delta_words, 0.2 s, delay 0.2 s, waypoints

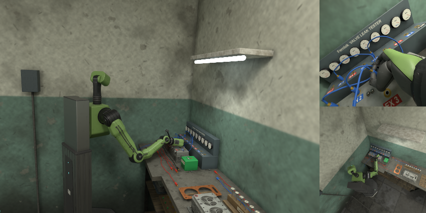R 224 606 1769, 32 39 86, 94 0 -35, 1, tips 16 35 106, 19 56 110, 6 46 62, -10 44 55. Base. Camera 1513, 1 16 99, 100 -5 0

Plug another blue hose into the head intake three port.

R right 2 down 2 near 6 tipnear 1 close 1t506526481i506474478m500500500r500500500 B500500499
